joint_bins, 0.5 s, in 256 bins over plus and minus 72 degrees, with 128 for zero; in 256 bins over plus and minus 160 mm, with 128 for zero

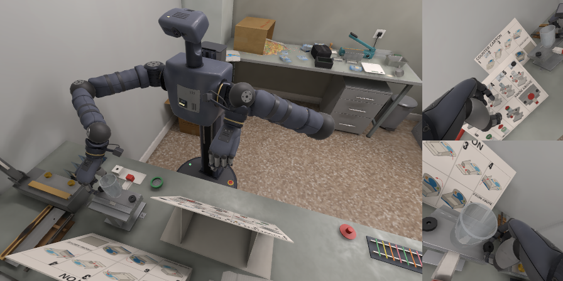R joints 92 32 -92 98 57 -75 71, 610 -95 154, 0 0 -100, 100 -1 0, 13, tips 16 26 125, 18 64 125, 7 44 63, -10 41 57, -22 41 51. L joints 109 80 -72 133 88 -93 52, 401 299 314, 0 0 -100, -100 0 0, 18, tips 16 -24 124, 15 -70 125, 6 -44 74, -10 -40 66, -21 -39 60. Torso joints 663. Base. Camera 752 461 811, -62 -33 -72, -48 88 0

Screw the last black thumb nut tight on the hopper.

126 138 130 119 164 163 42 48 128 125 128 125 133 128 128 128 134 128 127 133 129 126 132 131 128 125 127 128 128 128 49 128 128 128 128 128 128 128 128 128 128 128 128 128 128 128 127 128 128 128
